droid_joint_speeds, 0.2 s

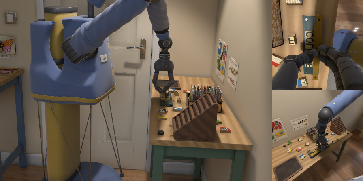R joints 128 23 -115 135 -61 19 8, 504 -40 884, 0 -2 -100, -98 -20 1, 0, tips 0 -11 176, 15 11 178, -15 11 177. Torso joints 511. Base. Camera 824 -1874 1414, -24 93 -28, 97 26 3

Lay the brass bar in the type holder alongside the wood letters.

[-0.04, -0.01, -0.02, 0.00, 0.00, -0.05, -0.02, 1.00, 0.000, 0.000, 0.000, 0.000, 0.000, 0.000, 0.000, 0.000, 0.000, 0.000, 0.000, 0.000, 0.00]
